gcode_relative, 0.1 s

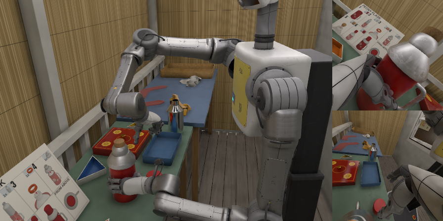R 479 -28 258, 21 -22 -95, -72 -69 0, 93, tips 10 -2 134, 26 110 136, 7 104 136, -11 44 71. L 580 11 91, 43 -85 -30, -89 -45 0, 98, tips 10 5 134, 25 -110 133, 7 -109 136, -10 -109 132. Base. Camera 366 926 773, 3 -92 -39, -100 -1 -4

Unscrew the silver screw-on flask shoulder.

T1 G91 G1 X10.0 Y3.3 Z12.7 A1.8 B0.7 C-8.3 S93.0
T1 M100 (index) 0.0 -0.7 0.9
T2 G91 G1 X0.2 Y-0.3 Z-0.1 A0.0 B0.0 C0.0 S83.3
T2 M100 (thumb) 0.0 -0.9 -1.0
